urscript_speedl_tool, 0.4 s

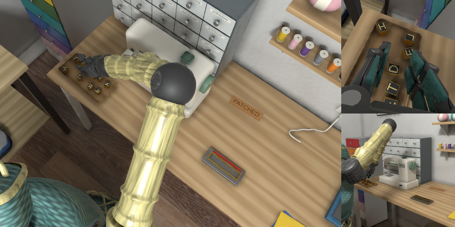R -308 1210 701, -56 73 40, 57 -1 82, 36. Camera 1286, 5 93 37, 100 -6 0

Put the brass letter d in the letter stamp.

speedl(in_tool([-0.024, -0.002, 0.029, 0.02, 0.00, -0.02]), a=5)
rq_move(173)
